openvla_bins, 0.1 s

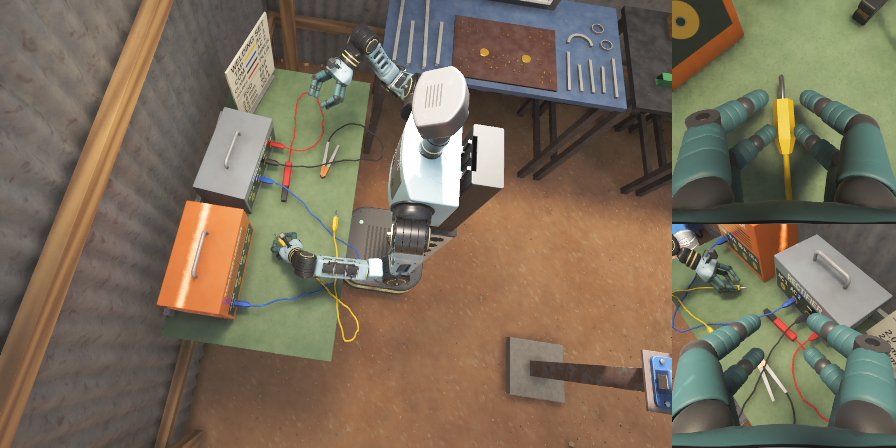R -51 -407 1230, -62 68 38, -67 -72 20, 40, tips 19 -28 131, 19 28 131, -19 28 131, -19 -28 131. L -195 69 1402, -44 -28 85, 79 -58 22, 27, tips 19 21 131, 19 -21 131, -19 -14 129, -19 17 131. Base. Camera 2204, 5 -31 -95

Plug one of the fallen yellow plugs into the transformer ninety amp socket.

128 128 128 128 128 128 91 128 128 128 128 128 128 128 128 128 128 128 128 128 129 131 128 128 128 61 128 128 128 128 128 128 128 128 128 128 128 128 128 128 128
